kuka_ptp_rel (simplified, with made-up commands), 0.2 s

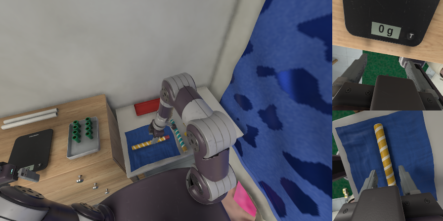R joints -5 26 49 89 60 23 -138, 401 -81 70, 2 34 -94, 100 -8 0, 52. L joints 49 21 20 100 0 39 -49, 315 478 215, 0 0 -100, 0 -100 0, 94. Torso joints 736. Base. Head -20 52. Camera 12 -24 828, 58 -21 -79, -34 -94 0

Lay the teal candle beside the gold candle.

R: PTP_REL {A1 1.37, A2 -1.87, A3 -0.03, A4 2.29, A5 1.20, A6 -1.78, A7 3.49}
